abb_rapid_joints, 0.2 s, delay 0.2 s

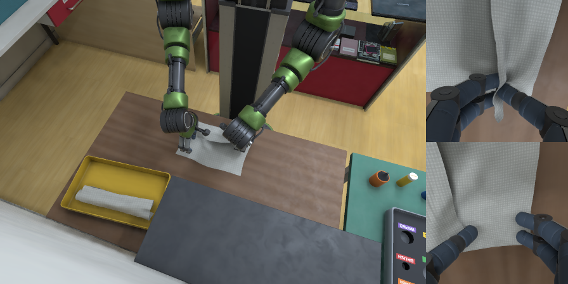R joints -17 -4 78 12 -107 21, 341 -122 37, 7 0 -100, 100 -6 7, 42, tips 0 -30 145, 12 29 147, -12 29 147. L joints -27 -2 75 17 -113 24, 297 73 41, -6 1 -100, -100 6 6, 0, tips 0 9 142, 12 -2 144, -12 -2 144. Torso joints 833. Base. Camera 763 120 902, -45 -16 -88, -29 96 -2
T_ROB_R: MoveAbsJ [-16.9,-4.1,77.7,12.4,-107.1,20.6], vmax, fine, tool0;
T_ROB_R: g_MoveTo 42.1;
T_ROB_R: Set_thumb [0.0,-30.4,145.4];
T_ROB_R: Set_index [11.5,28.9,146.6];
T_ROB_R: Set_middle [-11.5,28.8,146.8];
T_ROB_L: MoveAbsJ [-27.1,-2.3,74.7,17.2,-112.7,24.2], vmax, fine, tool0;
T_ROB_L: g_MoveTo 0.0;
T_ROB_L: Set_thumb [0.0,8.6,142.2];
T_ROB_L: Set_index [11.5,-1.7,144.2];
T_ROB_L: Set_middle [-11.5,-1.9,144.4];
Set_torso [832.8];
Set_base [0.0,0.0,0.0];

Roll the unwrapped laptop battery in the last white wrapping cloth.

T_ROB_R: MoveAbsJ [-17.0,-5.4,82.3,12.2,-109.1,21.4], vmax, fine, tool0;
T_ROB_R: g_MoveTo 45.3;
T_ROB_R: Set_thumb [0.0,-31.6,145.4];
T_ROB_R: Set_index [11.5,30.7,146.6];
T_ROB_R: Set_middle [-11.5,30.1,146.8];
T_ROB_L: Set_thumb [0.0,-4.4,136.0];
T_ROB_L: Set_index [11.5,9.0,138.9];
T_ROB_L: Set_middle [-11.5,10.0,138.3];
Set_base [0.1,0.0,0.0];
